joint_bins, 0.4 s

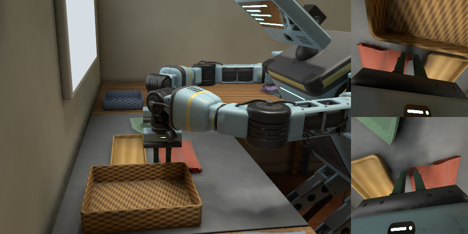R joints 121 19 -86 71 86 -92 -36, 621 -111 24, 0 0 -100, -100 3 0, 22. L joints 123 18 -88 68 88 -90 -42, 629 108 23, 0 0 -100, 100 -4 0, 22. Torso joints 286. Base. Camera 720 987 472, -14 -94 -31, -99 14 2

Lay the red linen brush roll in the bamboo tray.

135 130 139 146 136 120 147 164 144 147 133 160 134 121 180 51 127 128 128 128
